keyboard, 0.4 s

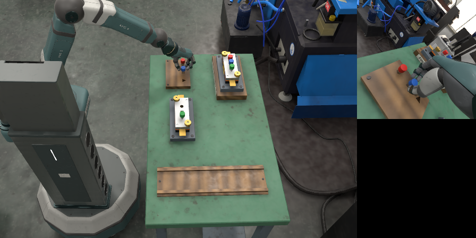R 28 1121 1136, 0 100 0, 95 1 31, 21, tips 15 29 125, 24 64 125, 6 66 125. Base. Camera 1171, 1 80 60, 100 -1 0

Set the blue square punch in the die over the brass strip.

> x20 thumb 0 1 -1 index 0 -5 0 middle 0 -4 0
